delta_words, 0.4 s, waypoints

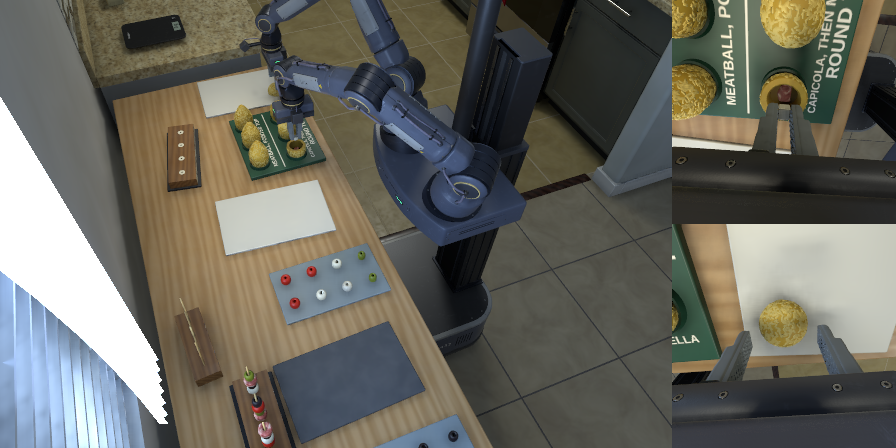R -211 1127 1540, 0 100 0, -36 0 93, 67. L -126 1096 1228, 0 100 1, 94 0 35, 12. Base. Camera 1191, 0 78 63, 100 0 0

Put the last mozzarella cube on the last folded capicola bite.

R down 26 tipaway 0 L left 1 down 23 away 1 tipnear 1 close 1 B500500500
